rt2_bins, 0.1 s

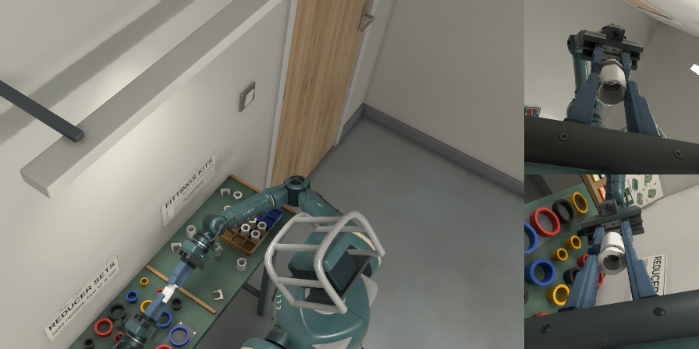R 441 95 218, 0 94 -35, 21 34 92, 30. L 443 150 199, -1 -94 34, 19 33 92, 29. Base. Camera -111 683 1764, 29 -55 -78, -83 -55 8

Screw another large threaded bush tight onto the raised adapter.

0 128 129 128 128 128 128 197 128 128 128 128 128 128 198 128 128 128
